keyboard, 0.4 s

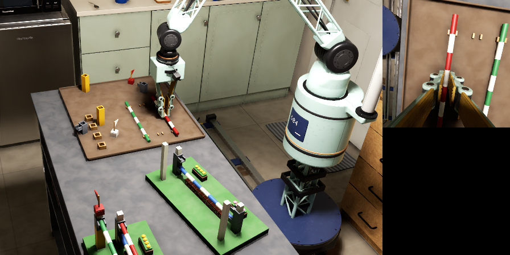R -19 1083 1643, 0 100 0, -91 0 -41, 11. Base. Camera 1122, 5 58 82, 100 -9 0

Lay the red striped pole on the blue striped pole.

> d3 r30 s10 x11
